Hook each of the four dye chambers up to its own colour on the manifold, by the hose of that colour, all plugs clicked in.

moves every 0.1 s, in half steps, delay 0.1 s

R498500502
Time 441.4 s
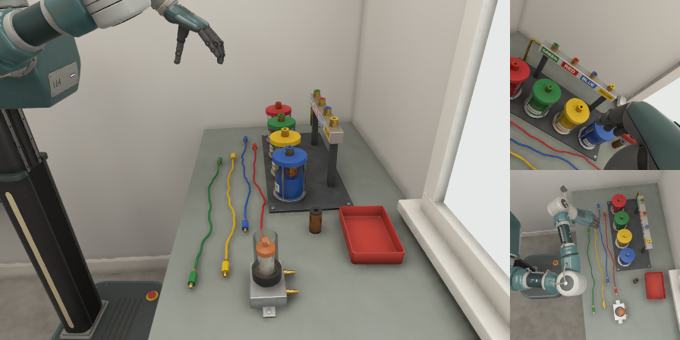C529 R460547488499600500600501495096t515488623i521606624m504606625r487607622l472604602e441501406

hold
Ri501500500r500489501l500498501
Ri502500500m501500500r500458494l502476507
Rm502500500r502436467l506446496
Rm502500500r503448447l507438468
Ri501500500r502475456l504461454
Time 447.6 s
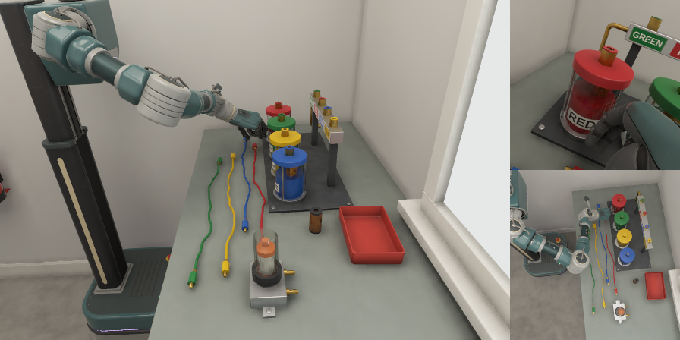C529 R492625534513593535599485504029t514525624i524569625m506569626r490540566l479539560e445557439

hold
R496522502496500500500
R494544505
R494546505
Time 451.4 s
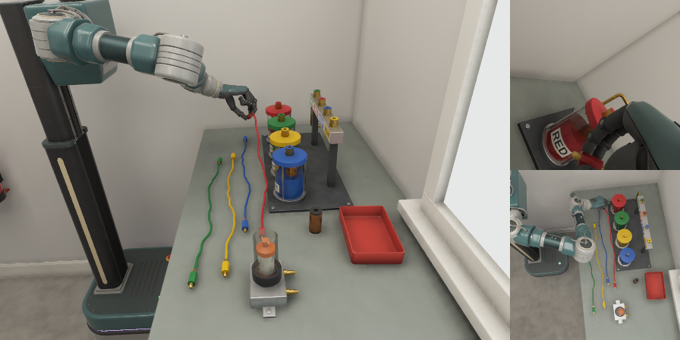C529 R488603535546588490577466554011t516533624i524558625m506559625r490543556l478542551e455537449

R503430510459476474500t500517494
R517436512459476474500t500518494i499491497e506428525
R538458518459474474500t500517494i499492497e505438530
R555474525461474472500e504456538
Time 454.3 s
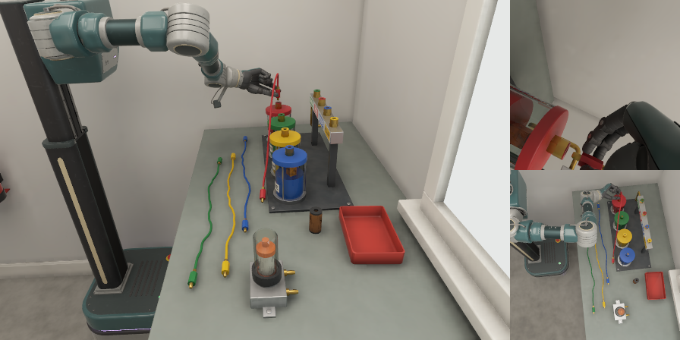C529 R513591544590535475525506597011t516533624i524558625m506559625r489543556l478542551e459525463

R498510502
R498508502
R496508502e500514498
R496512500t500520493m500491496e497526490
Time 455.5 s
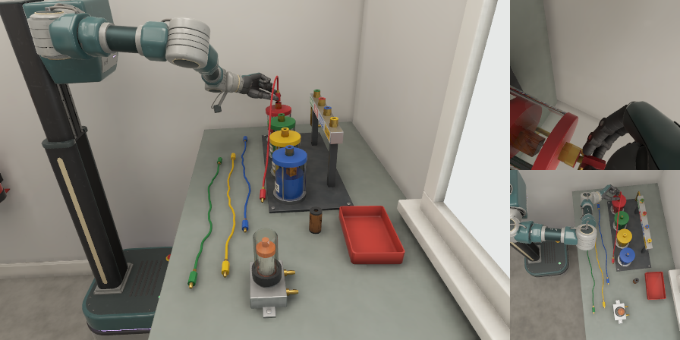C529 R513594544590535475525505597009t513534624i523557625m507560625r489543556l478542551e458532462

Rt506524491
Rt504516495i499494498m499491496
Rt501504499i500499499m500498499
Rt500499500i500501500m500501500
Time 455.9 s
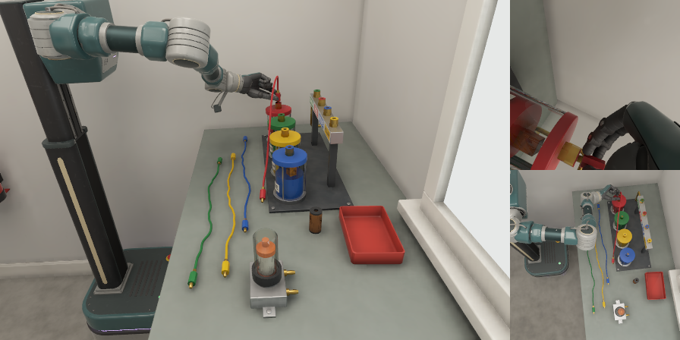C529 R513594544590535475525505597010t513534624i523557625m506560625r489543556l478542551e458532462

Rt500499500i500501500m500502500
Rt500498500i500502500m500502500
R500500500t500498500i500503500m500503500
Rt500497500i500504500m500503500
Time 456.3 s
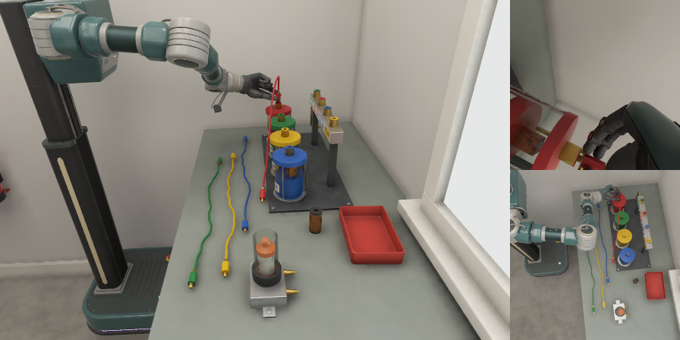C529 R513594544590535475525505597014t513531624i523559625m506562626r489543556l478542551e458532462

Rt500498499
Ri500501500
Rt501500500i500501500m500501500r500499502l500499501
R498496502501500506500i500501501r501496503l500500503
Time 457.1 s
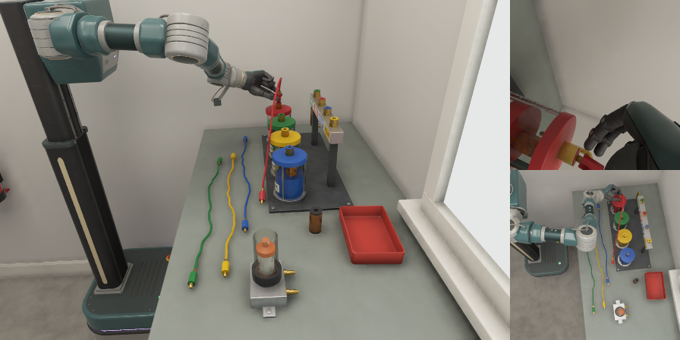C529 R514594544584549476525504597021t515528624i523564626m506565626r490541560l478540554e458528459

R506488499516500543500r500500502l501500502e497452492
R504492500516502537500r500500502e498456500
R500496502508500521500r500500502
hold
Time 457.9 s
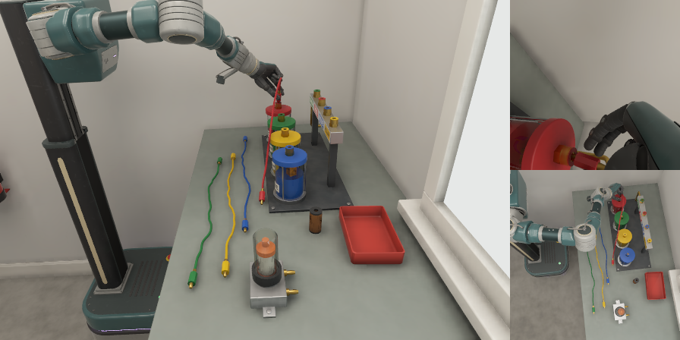C529 R515592543562576484525500597022t515528624i523564626m506565626r490541564l479539558e457517457

R501494492514500497500
R499496492510500497500
Rt500500499l500500501
Rt500499500r500500501
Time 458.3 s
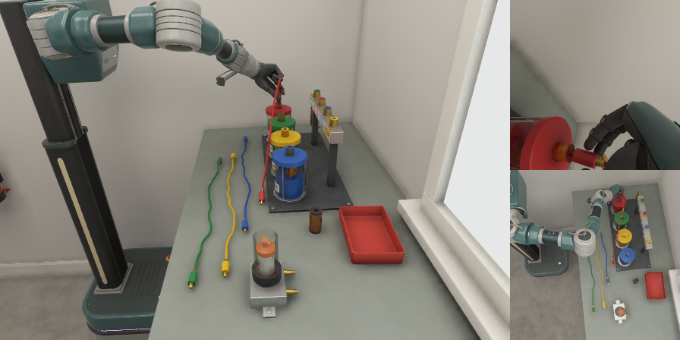C529 R516591542564577490525493597020t515530624i523564626m506565626r490541564l479539558e456521452

R498500504t500504500i501495500m500495500r500500502l500500502
Ri501494500m500494500
Ri500494500m500494500
Rt500499500i500498500m500494500
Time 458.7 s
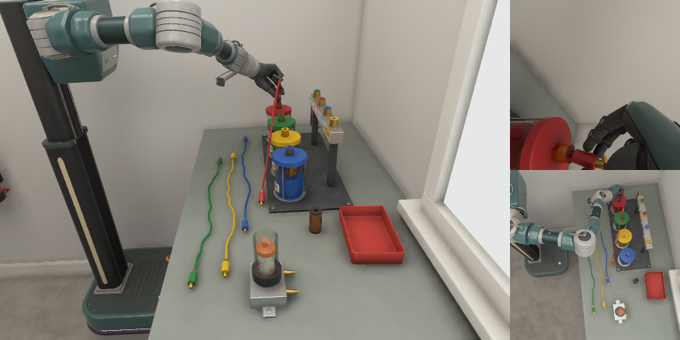C529 R516591542564576490525492597015t515531625i524561626m506561626r490541566l479539560e456521452

Rm500494500
Rm500494500
Rt501502499i499497499m500496499
Rt501509498i499495498m500498498r500500499l500500499
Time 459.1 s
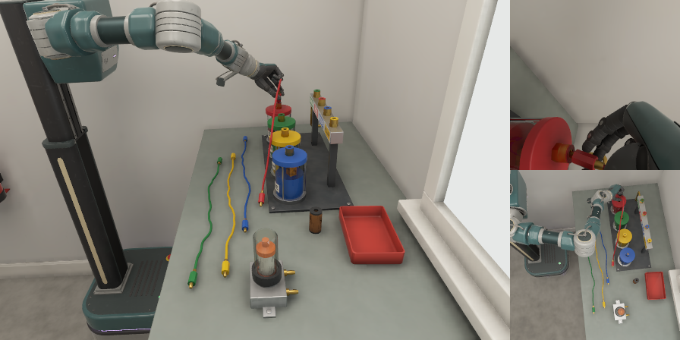C529 R516591542564576490525492597013t515529625i524560626m506555626r490541566l479539560e456521452

Rt501515496i499493498m499497497r500500497l501500497
Rt501518495i499492497m499495497
R498500504500500504500r500500497
R498506504500500518500t501515496i498490497r500500497l501501497
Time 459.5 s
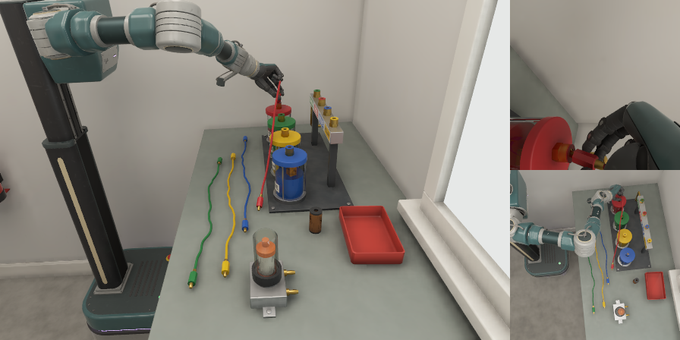C529 R516591542564576490525492597010t515532624i524559626m506554625r490541564l479539558e456521451

R497508506499498530500
R497508506499498534500m500495497r500500497
R496506504501498534500m500494497r500500497l500500498
R496506502501498530500e500458540
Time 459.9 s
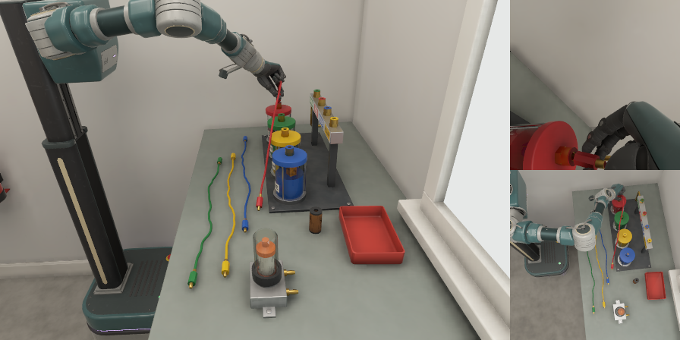C529 R516592542549586490525497597009t512532624i524558626m506553624r490541561l479540555e457511457

R496504504501500528500t504516495r500501497l500500498
R494504505501500526500e505518506
R492504505502498518500
Rr499501499l500501499
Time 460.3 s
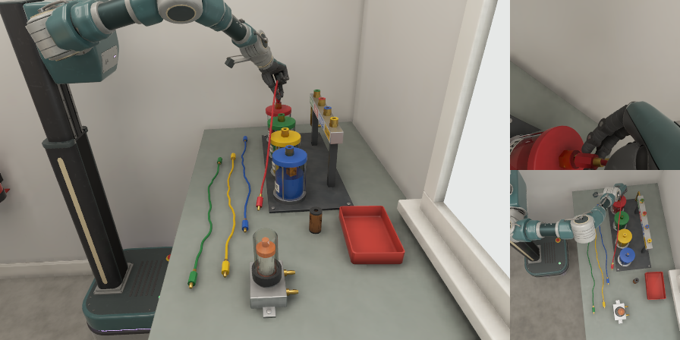C529 R516592543531595491525501597007t512533624i524558626m506551623r490541557l479540552e457506463

hold
hold
R494504505498500500500
R497506506492500503500t505522492i497487495m500493497r500501500l500501500
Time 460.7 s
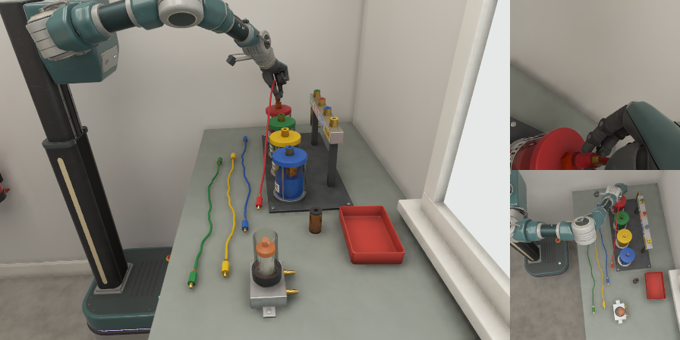C529 R516592543528596492525501597006t512533624i524558626m506551623r490542557l478541552e457508462

R499508506488500505500t506529488i497483493m499490495
R496512504490500503500t506530487e505516512
R494518503i496483493m499490495r500501499e504522500
R494522497i494482493l500500499
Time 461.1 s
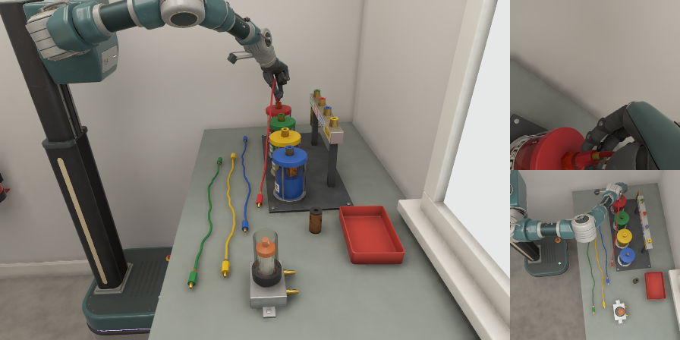C529 R516592544527595487525507597000t511538622i526558626m505547622r490543557l478542552e457509464

R493526495
R493532495
R493538495
R493544493
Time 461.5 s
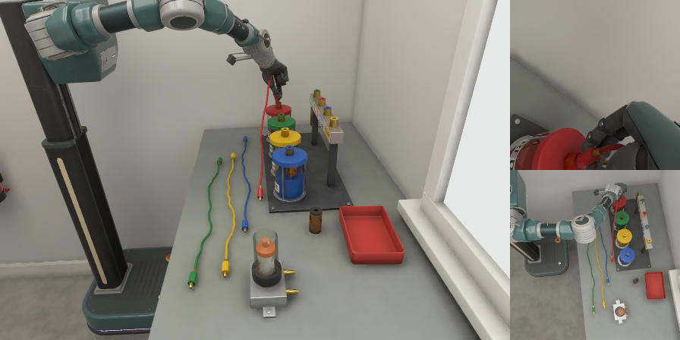C529 R515593544528595487525506597000t510538622i525559626m506547622r490543556l478542551e458510464

R493548493
R493546493e504530498
hold
hold
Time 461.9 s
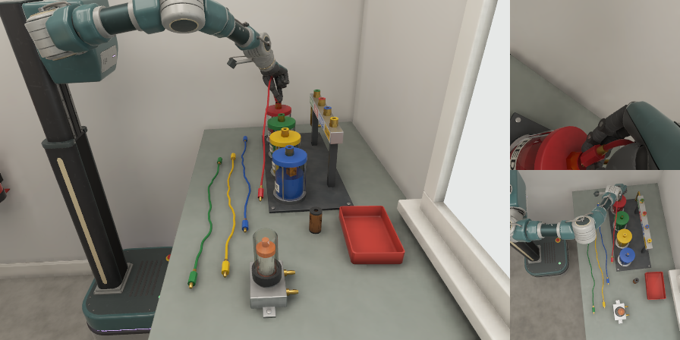C529 R516595543528595487525506597000t509538622i524558626m506547622r490543556l478542551e458512463

R489534493
hold
R491528495t508522491i496483493m499493497
R494512499t508519493i497485494m499495498
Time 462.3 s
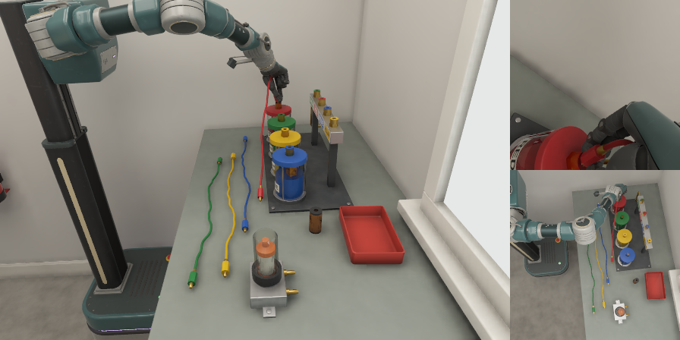C529 R516595543528595487525505597000t509538622i524558626m506547622r490543556l478542551e458513463

R498502502496500498500t507517495i497486495m499496499
R498502500498500484500t507515496
R494504499501498472500i497487496m500497499
R492508497501496470500t506514496e497494488
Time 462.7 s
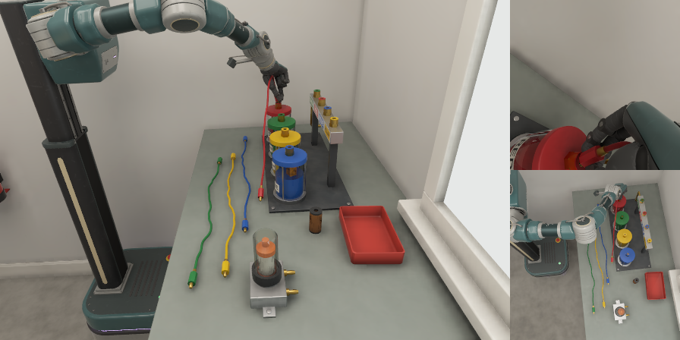C529 R516595544532594486525505597001t510538623i524559626m505548623r490543556l478542551e458510464

R494508497501496472500e500540464
R496510496503498472500t506514496i497488496
R497510494503500466500i497487496
R497510494502500464500
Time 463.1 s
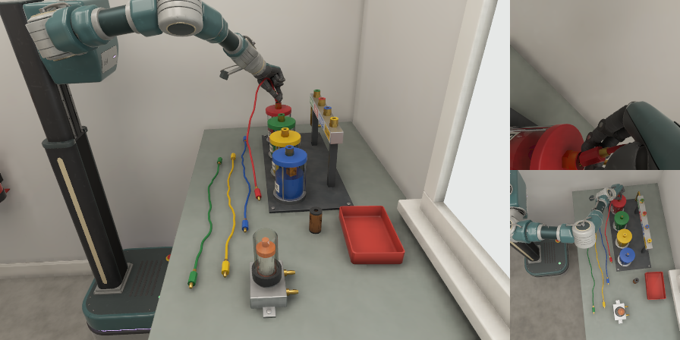C529 R515595544552585490523498597001t511537623i525559627m506548623r490543556l478542551e457515458

R500508496502500476500t505509497i498491497m500502500r500499502l501500501
Rt504499500i499499498m501510502r500498505l501498505
Rt504492501i500506499m501516502r500496507l501498508
R502506498500500498500t504491501i499505499r500498507
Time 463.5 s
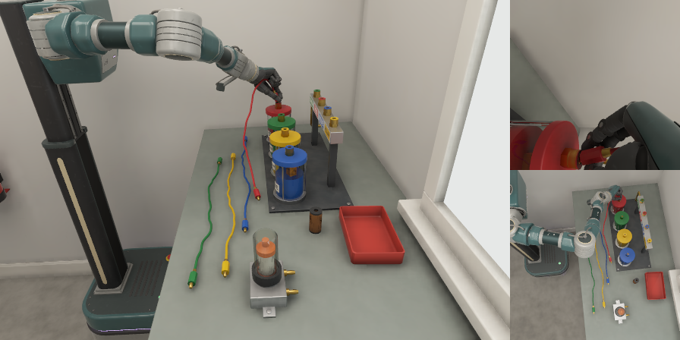C529 R515595543565575492521492597003t512537623i525560627m506551624r490542558l478541552e456526451

Rt503492501i499505499r500499505
Rt501497500i499503499r500501503l500500502
Ri500501500r500500502
Rt499501500i500499500
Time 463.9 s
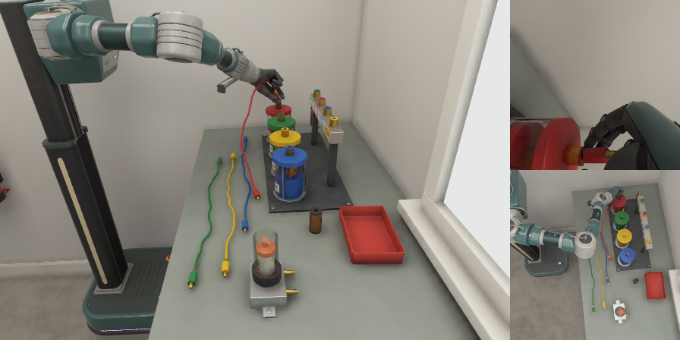C529 R516596543566575492521492597022t516528625i524565625m507564625r490540565l478539559e456527451

hold
Ri500499500
hold
hold
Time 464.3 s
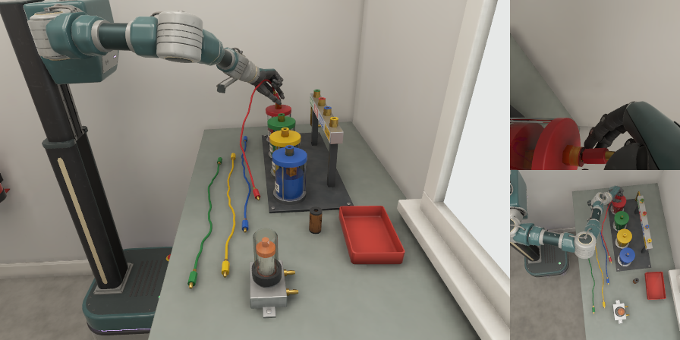C529 R516595543566575492521492597021t515529625i524565625m507564625r490540566l478539560e456527451

R489486507496504504500
R483474510493508507500t500504500i500497500m500497500
R485478508494506505500t500506500i500495500m500495500
R492492503i500495500m500495500
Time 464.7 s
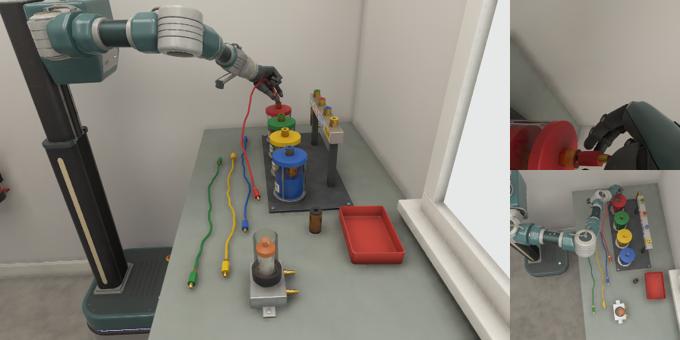C529 R514593543564576488524495597019t515530625i524564625m507564625r490540566l478539560e457523453

Rt500500499i500494500m500494500
Ri500494500m500494500
Ri500499500m500494500
Rm499494500
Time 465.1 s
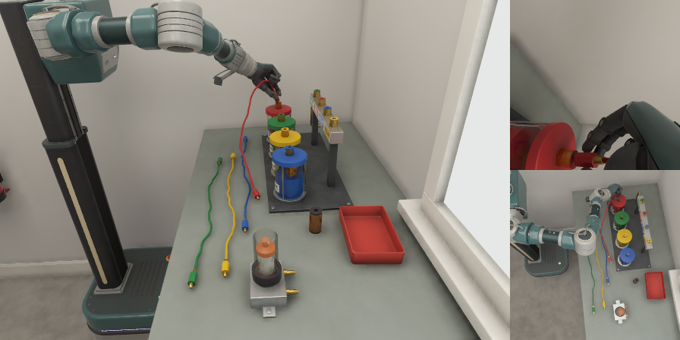C529 R513592543563577487525496597012t514531624i524559626m507557626r490540566l478539560e457521453

Rm499494499
Rt501505499i499494499m499497498
Rt501510498i499492498m500497497r500500497l501500498
R498500502498500502500
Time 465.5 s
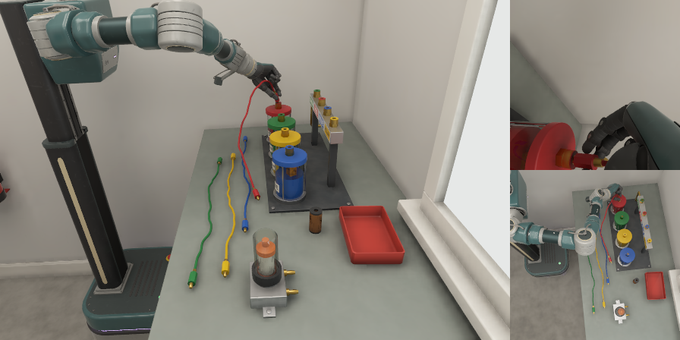C529 R514592543563577487525496597011t515530624i524559626m506552626r490540566l478539560e457521453

R500504502502500516500t501510498m500496498r500500497l501501497
R504508500503498528500r500500497
R506508499505498534500t502511497i498493497r500500497l501500498
R508506499505500536500t502514496i498491497m500495498r500500497l500500498
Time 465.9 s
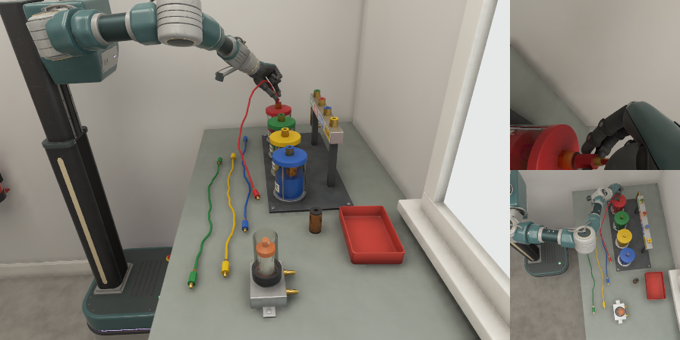C529 R514592543555583488525498597008t514531624i524557626m506551624r490540563l479540557e457517455

R510504499505500534500t503515496i498491497r500500497l500500498e503472528
R510504499505500532500l500500498e505508514
R504506500504500524500i498491497m499495498r500501497l500501498e504522502
hold
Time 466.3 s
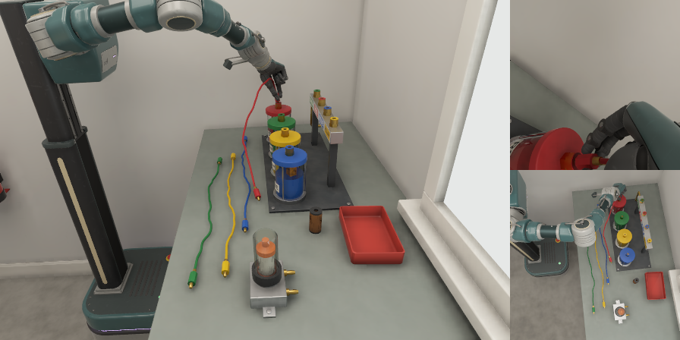C529 R515592543533594491525500597007t514531624i524557626m507550624r490540559l479540554e457510460

Ri498491497l500501498
R496506502
Rt503516496r500501499l500501498
R498508502496500502500t503522493i498487496m500493496l500500499
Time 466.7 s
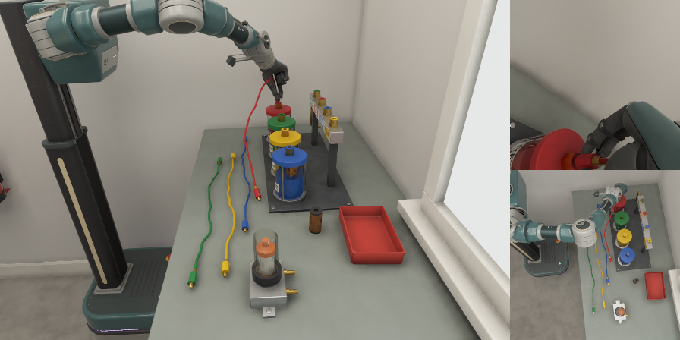C529 R516592543529595492525500597007t514531624i524556626m506550624r490541557l478541552e457512460

R500508504488498503500t505531487i497483493m499488493r499502500
R501512506486498503500t505532487i496482493r499502499
R498518502490500503500m498488493
R496524496i494481492m499492496
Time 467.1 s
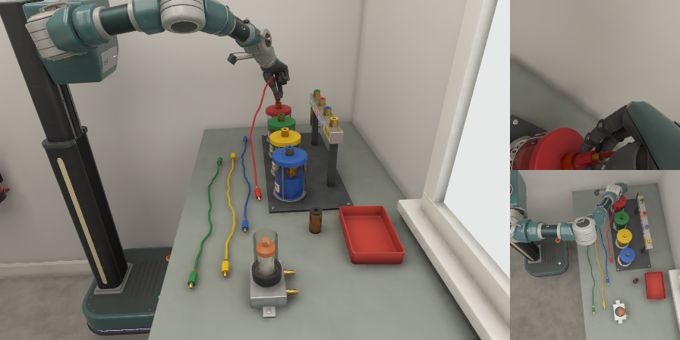C529 R516592544527595487525506597001t512535623i526557626m506545622r490542557l478541551e458512463

R495530494
R497538494
R495544494
R495544492t507529487i493481492m499492495
